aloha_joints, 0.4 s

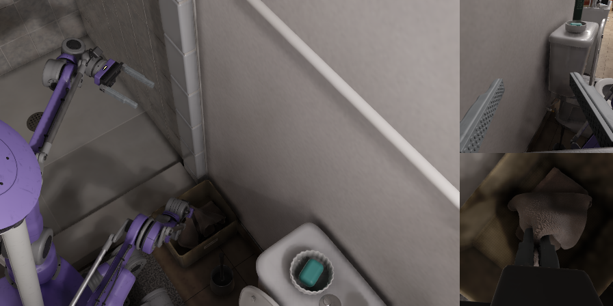R joints -31 76 145 -7 57 -3, 479 192 198, 29 20 -94, 58 -82 1, 5. L joints 46 4 85 84 108 81, 434 284 955, 43 -88 -20, -89 -46 9, 80. Torso joints 8. Camera 127 -584 2138, 29 41 -87, 82 -58 0
[0.800, 0.073, 1.488, 1.473, 1.878, 1.410, 1.00, -0.549, 1.331, 2.529, -0.116, 1.003, -0.057, 0.06, 0.008]

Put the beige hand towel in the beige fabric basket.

[0.800, 0.073, 1.488, 1.473, 1.878, 1.410, 1.00, -0.544, 1.438, 2.540, -0.105, 1.011, -0.067, 0.00, 0.008]
